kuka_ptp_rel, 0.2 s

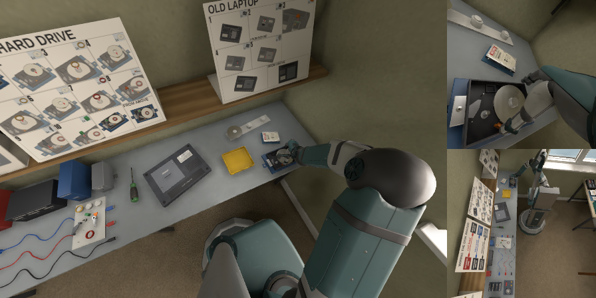R joints -49 45 109 -13 -2, 427 442 56, 3 1 -100, 64 77 3, 96, tips 16 -15 121, 21 104 125, 4 109 124. Torso joints 629. Base. Head 68 62. Camera -36 233 801, 18 43 -88, 93 -38 0

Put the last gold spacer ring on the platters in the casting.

PTP_REL {A1 -0.01, A2 -1.39, A3 0.33, A4 1.08, A5 0.00}
